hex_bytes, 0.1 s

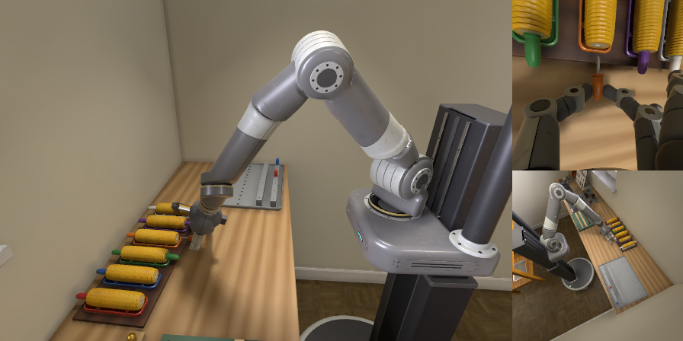R -193 609 756, -33 89 33, 10 -31 94, 11, tips 0 -19 175, 30 106 172, 0 16 178, -30 96 176. Base. Camera 660, 0 43 90, 100 -1 0

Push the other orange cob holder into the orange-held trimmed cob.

8057FF80B7F781D80DFFF800800800800800800800800800800800800800800800
